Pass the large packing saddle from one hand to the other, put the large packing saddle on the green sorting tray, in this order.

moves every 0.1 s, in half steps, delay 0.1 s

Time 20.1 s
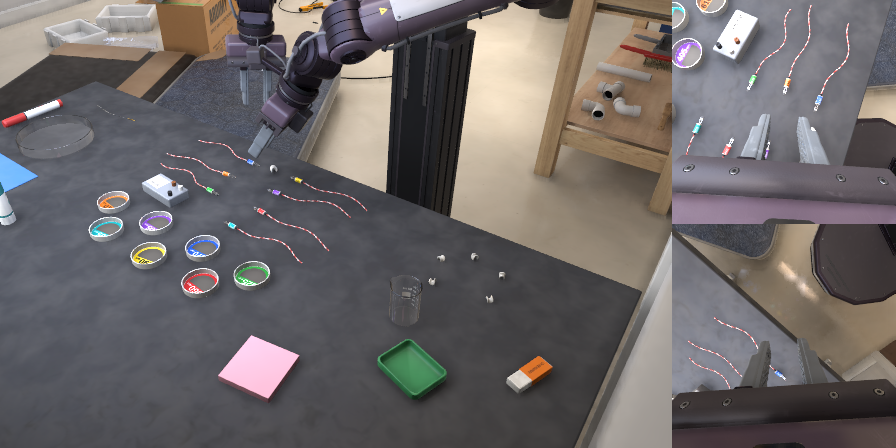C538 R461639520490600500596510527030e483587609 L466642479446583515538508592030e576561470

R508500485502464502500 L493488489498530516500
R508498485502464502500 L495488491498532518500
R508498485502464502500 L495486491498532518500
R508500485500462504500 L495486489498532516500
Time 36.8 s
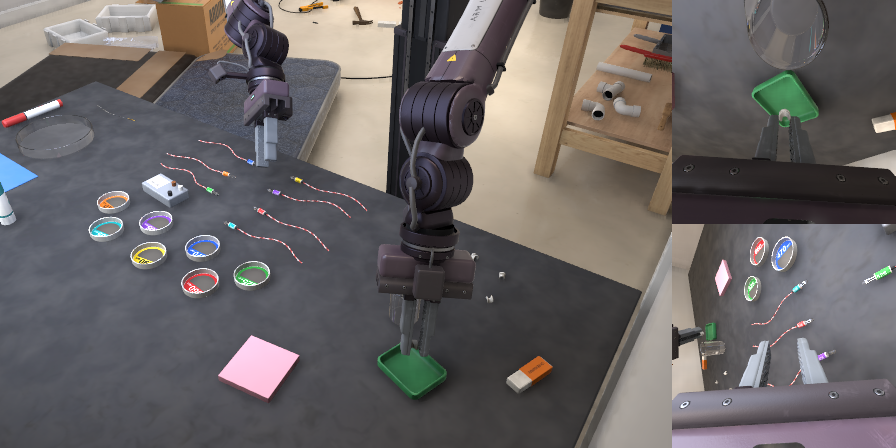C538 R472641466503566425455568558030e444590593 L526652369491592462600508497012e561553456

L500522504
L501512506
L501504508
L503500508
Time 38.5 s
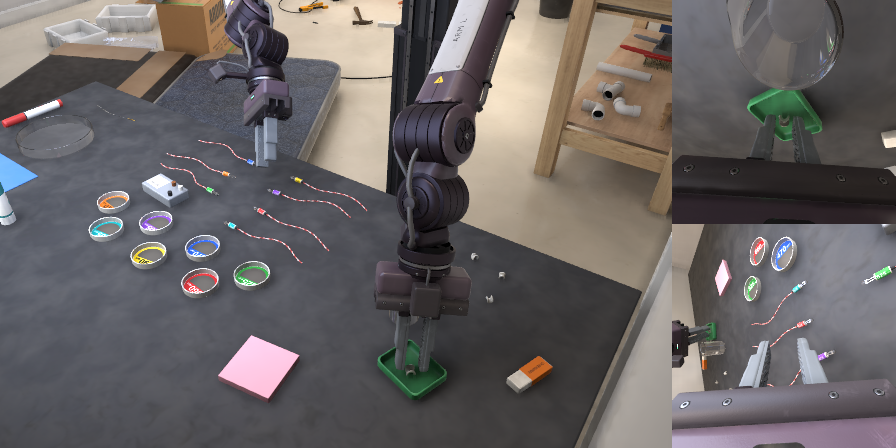C538 R472641466503566425455568558030e444590593 L526655369491592462600508497019e561553456

L503436510
L503432512
L503434512
L501446510
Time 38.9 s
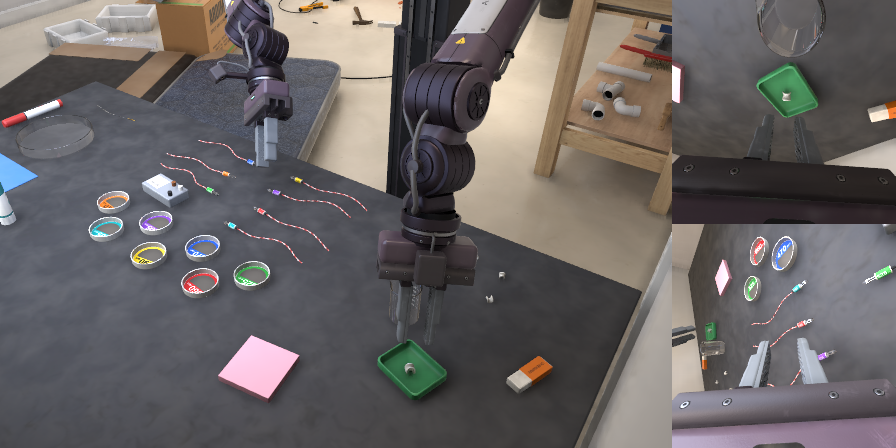C538 R472641466503566425455568558030e444590593 L527641370491592461600509498037e572543453

L501462508
L501476506
hold
hold
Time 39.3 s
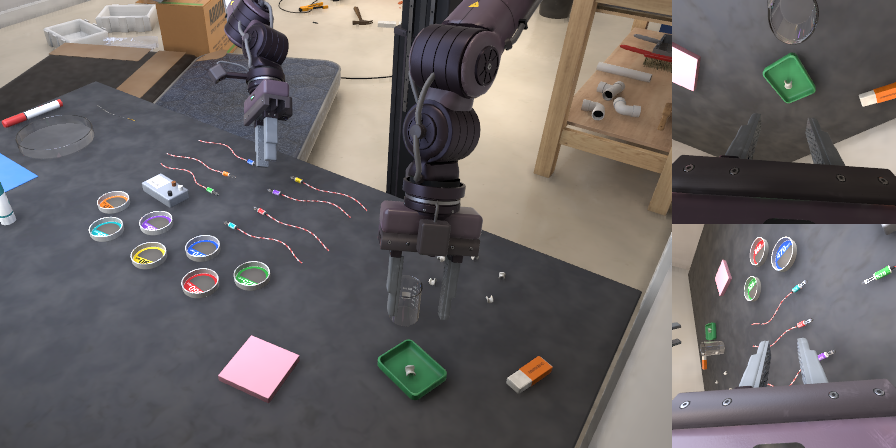C538 R472641466503566425455568558030e444590593 L527634371491592461600509498051e575540453

hold
hold
hold
hold
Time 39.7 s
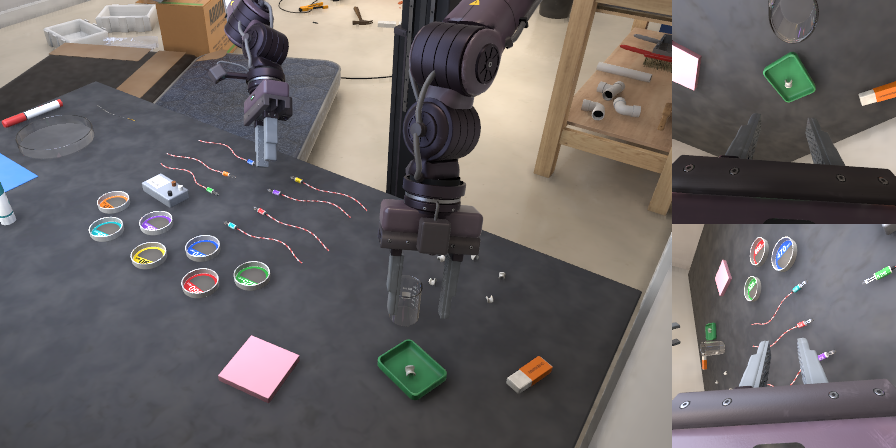C538 R472641466503566425455568558030e444590593 L527634371491592462600508498051e575540453

hold
hold
hold
hold
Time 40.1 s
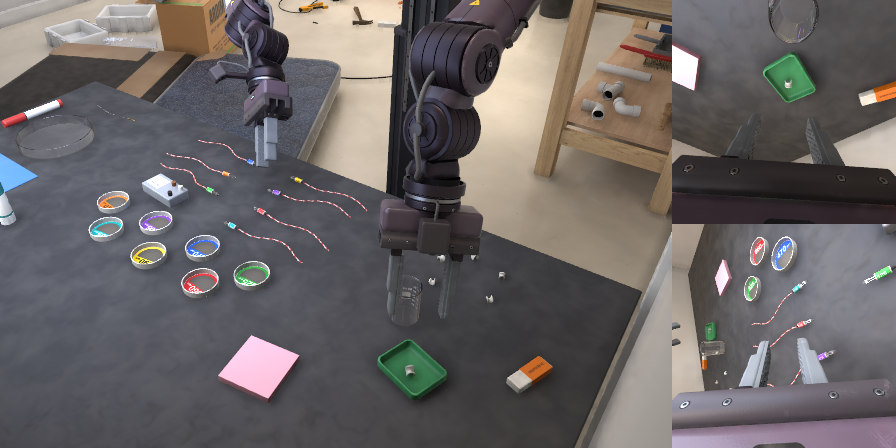C538 R472641466503566425455568558030e444590593 L527634371491592462600508498051e575540453

hold
hold
hold
hold
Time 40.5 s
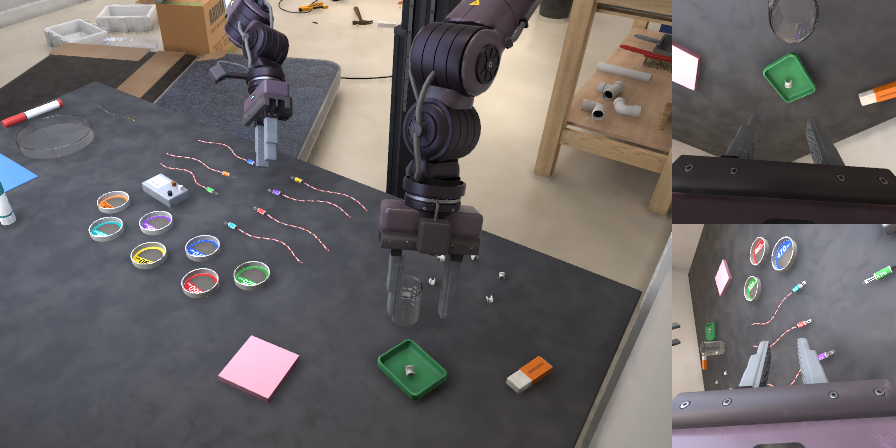C538 R472641466503566425455568558030e444590593 L527634371491592462600508498051e575540453

done
